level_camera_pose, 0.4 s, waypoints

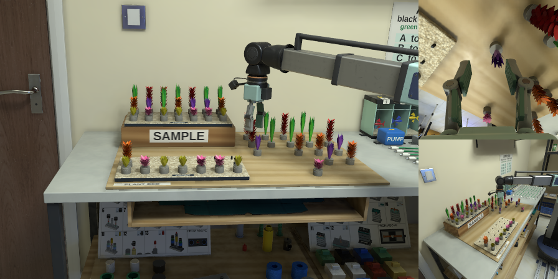R 155 333 1277, 0 100 0, 62 0 78, 49. Base. Camera 445, 1 29 96, 100 -3 0
R539583569500600500562500578049 B500500500

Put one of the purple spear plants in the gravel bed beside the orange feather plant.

R543586571500600500563500578049 B499500500
